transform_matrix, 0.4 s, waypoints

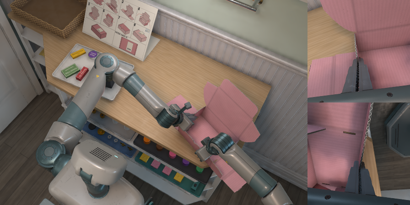R 484 -194 902, 15 28 -95, -94 34 -5, 3. L 622 -82 901, 64 -24 -73, -34 -94 0, 3. Base. Camera -110 -291 2224, 45 27 -85, 54 -84 2
right matrix: -0.310 -0.938 0.154 0.484 -0.895 0.343 0.284 -0.194 -0.319 -0.049 -0.946 0.902; gripper: 0.003
left matrix: 0.685 -0.344 0.643 0.622 -0.250 -0.939 -0.236 -0.082 0.685 0.001 -0.729 0.901; gripper: 0.003
base: 0.000 0.000 0.000

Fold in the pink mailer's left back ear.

right matrix: -0.301 -0.943 0.142 0.483 -0.902 0.330 0.280 -0.194 -0.311 -0.044 -0.950 0.890; gripper: 0.000
left matrix: 0.717 -0.342 0.607 0.616 -0.255 -0.940 -0.228 -0.080 0.648 0.009 -0.761 0.883; gripper: 0.005
base: 0.001 0.001 0.000
